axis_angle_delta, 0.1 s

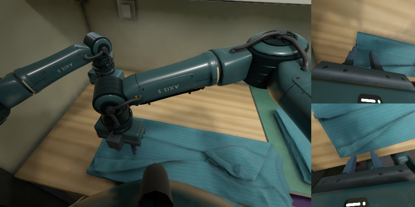R 325 83 946, 0 -1 -100, -24 -97 1, 41. L 536 164 948, 0 -1 -100, -24 -97 1, 38. Base. Head 0 46. Camera 110 0 1355, 70 0 -72, 0 -100 0

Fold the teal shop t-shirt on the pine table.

right position: 0.0 0.0 -0.1
left position: 0.0 0.0 -0.1
base: 0.0 0.0 0.0
head: 0.1 0.2
